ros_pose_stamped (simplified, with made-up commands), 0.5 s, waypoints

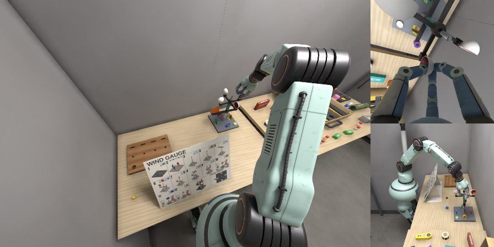R 584 -344 259, 38 -4 -92, 93 2 38, 2, tips 0 -10 146, 8 4 146, -6 4 146. Base. Camera 43 190 771, 60 -17 -78, -27 -96 0
pose: {position: {x: 0.5844, y: -0.3439, z: 0.2591}, orientation: {x: 0.688, y: 0.699, z: 0.119, w: 0.153}}
gripper: {position: 0.0016}
thumb: {thumb_x: 0.0000, thumb_y: -0.0102, thumb_z: 0.1464}
index: {index_x: 0.0076, index_y: 0.0043, index_z: 0.1460}
middle: {middle_x: -0.0064, middle_y: 0.0039, middle_z: 0.1465}
base: {forward: 0.0000, left: 0.0000, turn_left: 0.000}

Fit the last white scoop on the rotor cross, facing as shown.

pose: {position: {x: 0.5847, y: -0.3457, z: 0.2551}, orientation: {x: 0.692, y: 0.697, z: 0.130, w: 0.137}}
gripper: {position: 0.0000}
thumb: {thumb_x: 0.0000, thumb_y: -0.0019, thumb_z: 0.1428}
index: {index_x: -0.0006, index_y: -0.0025, index_z: 0.1408}
middle: {middle_x: 0.0027, middle_y: -0.0047, middle_z: 0.1402}
base: {forward: 0.0003, left: 0.0000, turn_left: 0.000}
